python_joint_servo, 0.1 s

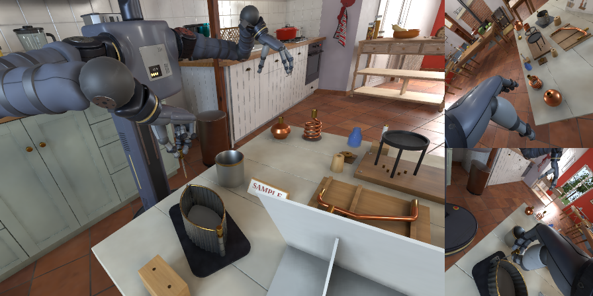R joints 74 78 -74 106 126 -71 -67, 430 -293 943, 1 10 -99, 2 99 10, 4, tips 16 37 124, 24 56 126, 6 56 125, -10 42 56, -22 42 51. L joints 58 61 -36 129 61 -97 51, 473 265 1019, 0 0 -100, -100 0 0, 96, tips 15 12 123, 21 -106 124, 4 -106 125, -12 -107 122, -28 -104 102. Torso joints 641. Camera 757 -617 1181, -47 74 -48, 87 49 -9
right.servo_j([1.285, 1.353, -1.290, 1.843, 2.192, -1.248, -1.177])
right.gripper.move(0.004)
right.move_thumb(0.016, 0.037, 0.124)
right.move_index(0.024, 0.056, 0.126)
right.move_middle(0.006, 0.056, 0.125)
right.move_ring(-0.010, 0.042, 0.056)
right.move_little(-0.022, 0.042, 0.051)
left.servo_j([1.005, 1.071, -0.631, 2.254, 1.072, -1.699, 0.894])
left.gripper.move(0.096)
left.move_thumb(0.015, 0.012, 0.123)
left.move_index(0.021, -0.106, 0.124)
left.move_middle(0.004, -0.106, 0.125)
left.move_ring(-0.012, -0.107, 0.122)
left.move_little(-0.028, -0.104, 0.102)
torso.move(0.641)

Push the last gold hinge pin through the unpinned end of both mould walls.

right.servo_j([1.282, 1.332, -1.327, 1.863, 2.187, -1.233, -1.215])
right.gripper.move(0.000)
right.move_thumb(0.016, 0.047, 0.121)
right.move_index(0.023, 0.051, 0.124)
right.move_middle(0.006, 0.051, 0.123)
right.move_little(-0.021, 0.041, 0.051)
left.servo_j([1.007, 1.071, -0.631, 2.254, 1.073, -1.701, 0.895])
